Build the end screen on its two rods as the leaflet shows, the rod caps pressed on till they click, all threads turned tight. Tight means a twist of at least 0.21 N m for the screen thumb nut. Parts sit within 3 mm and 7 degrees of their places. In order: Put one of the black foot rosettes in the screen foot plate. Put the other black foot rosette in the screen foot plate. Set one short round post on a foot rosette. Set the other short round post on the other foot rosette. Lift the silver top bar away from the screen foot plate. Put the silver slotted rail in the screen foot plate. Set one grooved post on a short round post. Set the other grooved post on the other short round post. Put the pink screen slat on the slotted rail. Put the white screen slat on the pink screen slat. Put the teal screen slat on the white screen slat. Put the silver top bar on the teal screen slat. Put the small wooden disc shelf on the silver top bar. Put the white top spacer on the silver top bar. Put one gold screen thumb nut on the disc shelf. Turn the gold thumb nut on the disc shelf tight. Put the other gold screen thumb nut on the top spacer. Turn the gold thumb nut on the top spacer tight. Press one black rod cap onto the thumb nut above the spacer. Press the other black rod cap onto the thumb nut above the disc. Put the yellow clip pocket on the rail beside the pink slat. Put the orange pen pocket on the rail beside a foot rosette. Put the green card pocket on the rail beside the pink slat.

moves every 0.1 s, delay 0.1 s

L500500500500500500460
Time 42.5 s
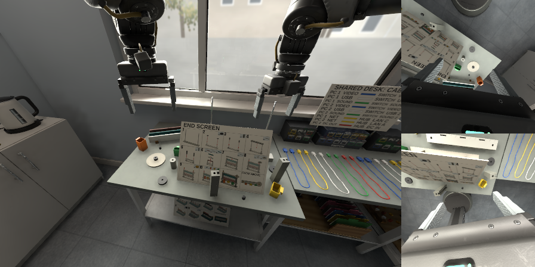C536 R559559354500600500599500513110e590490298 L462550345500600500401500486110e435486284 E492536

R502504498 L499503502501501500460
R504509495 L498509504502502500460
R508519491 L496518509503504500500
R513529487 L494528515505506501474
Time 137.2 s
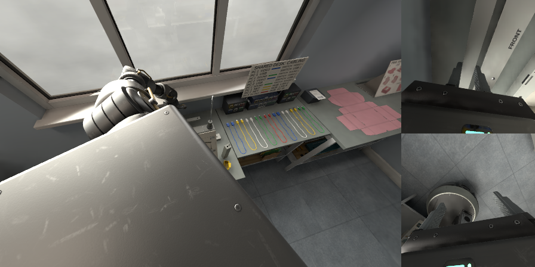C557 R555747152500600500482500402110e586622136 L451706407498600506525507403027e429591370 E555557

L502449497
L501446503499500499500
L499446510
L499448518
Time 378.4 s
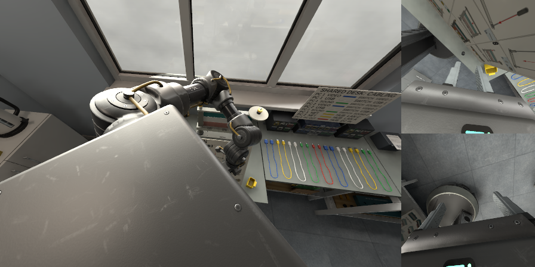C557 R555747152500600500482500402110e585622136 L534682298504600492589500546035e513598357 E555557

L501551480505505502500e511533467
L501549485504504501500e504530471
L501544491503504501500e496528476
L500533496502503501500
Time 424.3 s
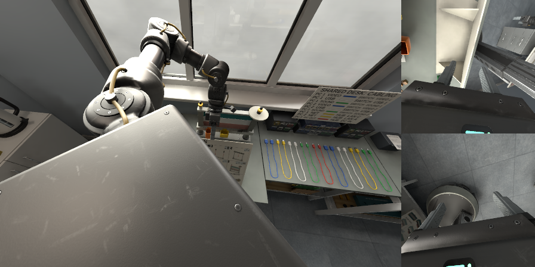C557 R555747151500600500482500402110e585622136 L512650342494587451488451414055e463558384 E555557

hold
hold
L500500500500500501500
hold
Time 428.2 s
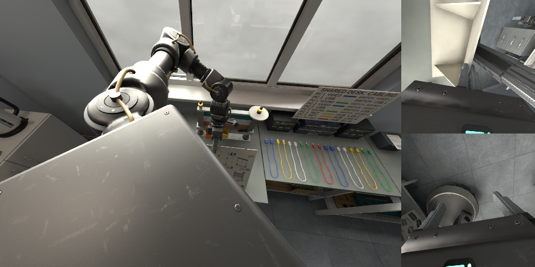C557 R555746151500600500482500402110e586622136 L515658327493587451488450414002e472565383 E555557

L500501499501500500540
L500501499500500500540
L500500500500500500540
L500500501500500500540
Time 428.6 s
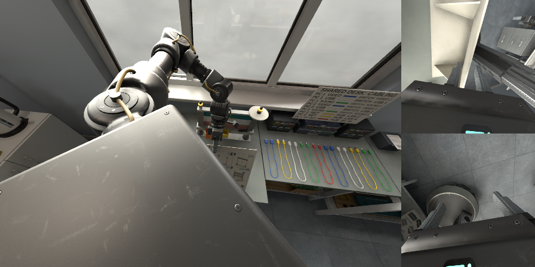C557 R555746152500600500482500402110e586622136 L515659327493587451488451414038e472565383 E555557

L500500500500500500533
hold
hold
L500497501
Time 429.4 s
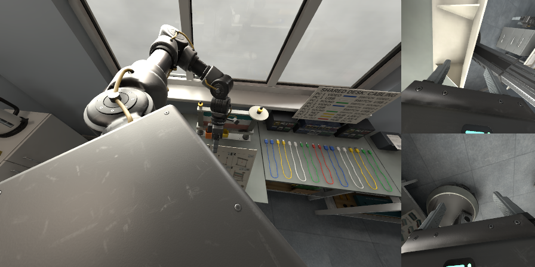C557 R555746151500600500482500402110e586622136 L515655329493587451488451414078e471563383 E555557

L501465509
L501463505
L500466500
L500473497
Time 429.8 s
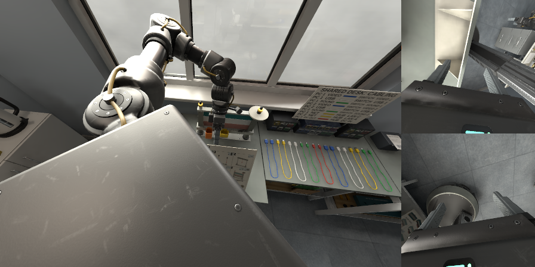C557 R555746152500600500482500402110e586622136 L515640332494587451488451414078e466555384 E555557

L500481497
L500489498
hold
hold
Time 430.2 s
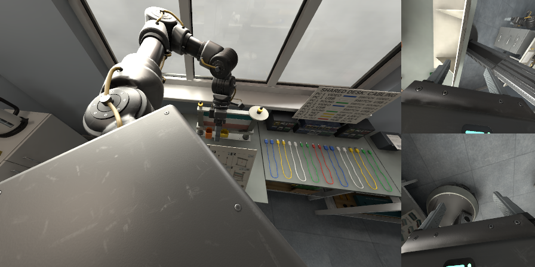C557 R555746152500600500482500402110e586622136 L515633331493587451488451414078e465551384 E555557

hold
B500500497
B500500489
B500500476
R500500499 B500500464
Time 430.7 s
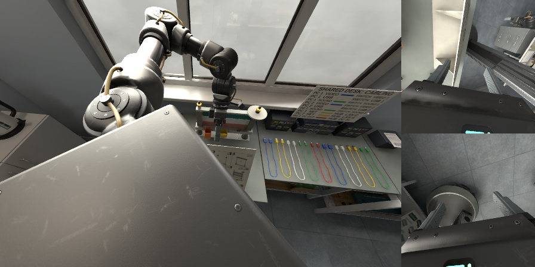C557 R555746151500600499482499402110e587622136 L515633331493587451488451414078e464551383 E555557

B500500453
B500500443
L501500499 B500500435
R499500499 B500500429
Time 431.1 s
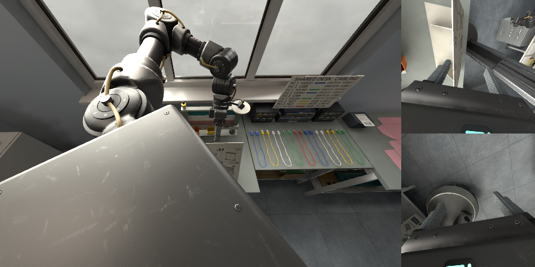C557 R555746151500600499482499402110e588622138 L515633331493587451488451414078e461551383 E555557

B500500425
B500500423
B500500423
B500500425
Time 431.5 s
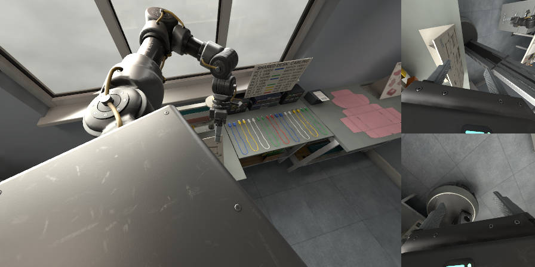C557 R555746151500600500482499402110e588622138 L516633331493587451488451414078e460551383 E555557

L500499500 B500500427
B500500433
B500500442
R500500501 B500500451
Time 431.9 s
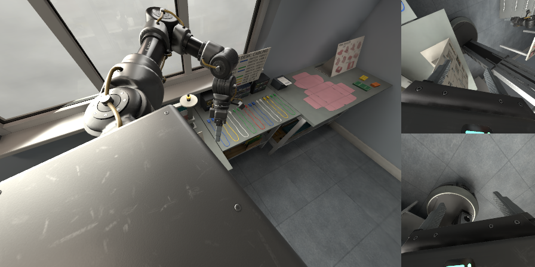C557 R555746151500600500482500402110e587622138 L516633331493587451488451414078e461551383 E555557

B500500461
B500500472
L498500501 B500500484
R501500501 B503500495
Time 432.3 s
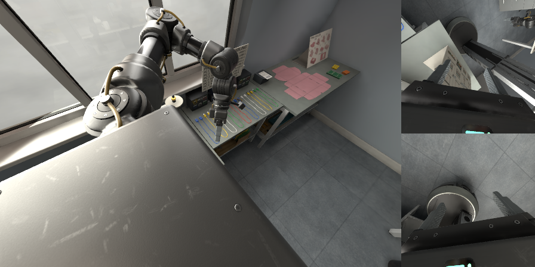C557 R555747151500600500482500402110e585622136 L515633331493587451488451414078e465551384 E555557

B512500501
B525500502
B538500501
B549500501
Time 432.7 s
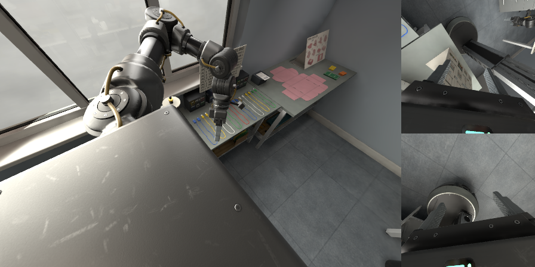C557 R556747152500600500482500402110e586622135 L516633332494587451488451414078e465551384 E555557

B557500501
B562500501
B562500501
B560500502
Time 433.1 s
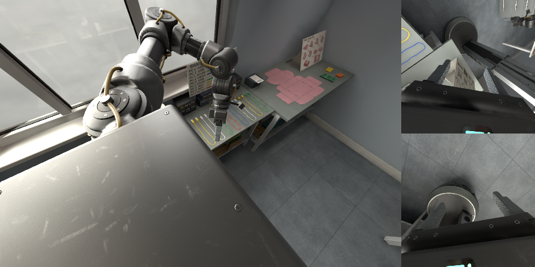C557 R555747151500600500482499402110e582622133 L515633331493587451488451414078e461551382 E555557

B554500502
B546500501
B535500501
B522500501
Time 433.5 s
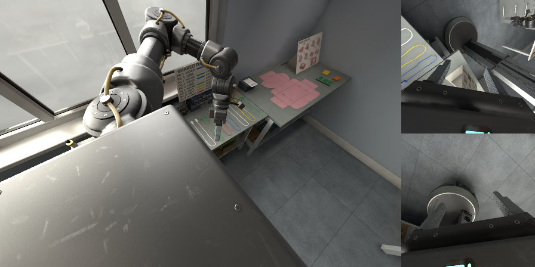C557 R554746151499600499482499402110e584622135 L515633331493587451488450414078e463551383 E555557

hold
B501500504
L496499497 B499500510
B500500518
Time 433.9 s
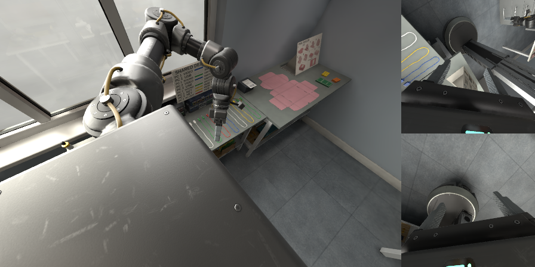C557 R555747152500600500482500402110e585622135 L515633331493587451488451414078e466551384 E555557

B500500525
B500500531
L499500501 B500500537
B500500544
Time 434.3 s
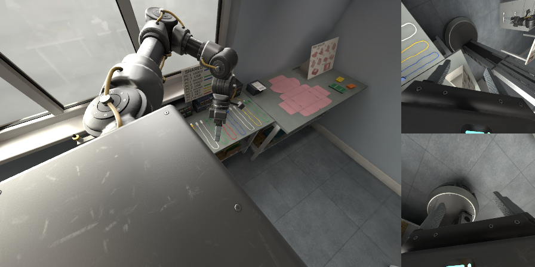C557 R555747151500600499482499402110e584622134 L515633331493587451488450414078e466551384 E555557

B500500550
B500500556
R501500501 B500500560
B500500566
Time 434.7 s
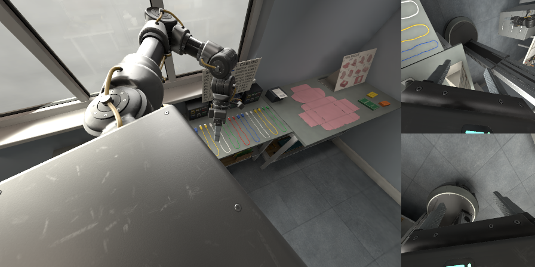C557 R555747152500600500482500402110e584622133 L515633331493587451488451414078e468551384 E555557

B500500570
L498500500500499500500 B500500573
B500500576
B500500579
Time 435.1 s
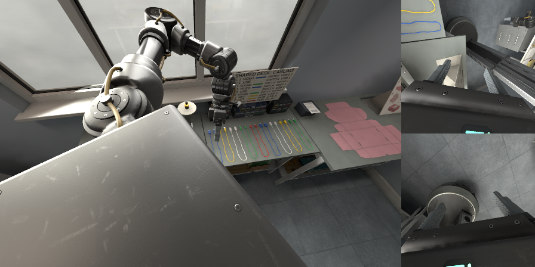C557 R555747152500600500482500402110e583622133 L515633331494587451489451414078e469551384 E555557

B500500581
B500500583
B500500584
B500500585
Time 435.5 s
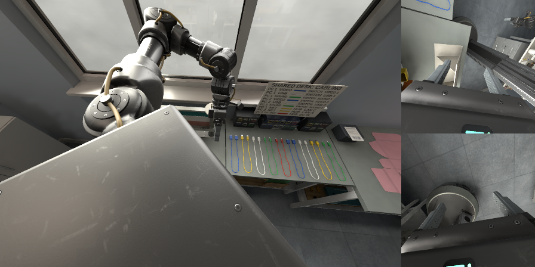C557 R555747152500600500482500402110e582622132 L515633331494587451489451414078e469551384 E555557

B500500585
B500500585
B500500583
B500500581
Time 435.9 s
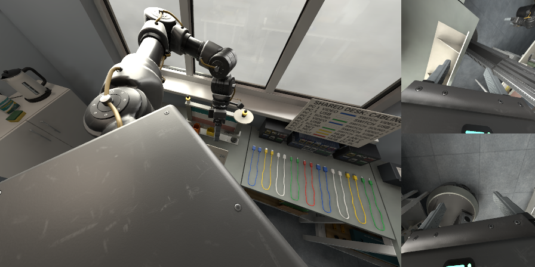C557 R555746152500600500482499402110e586622135 L515633331494587451489451414078e464551384 E555557

R500500500 B500500580
B500500576
B500500573
B500500569
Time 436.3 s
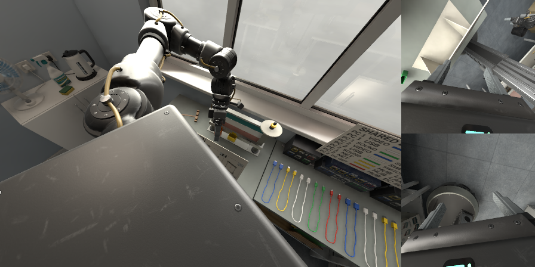C557 R555746152500600500482499402110e583622133 L515633331494587451489451414078e468551384 E555557

B500500565
B500500561
B500500555
B500500549
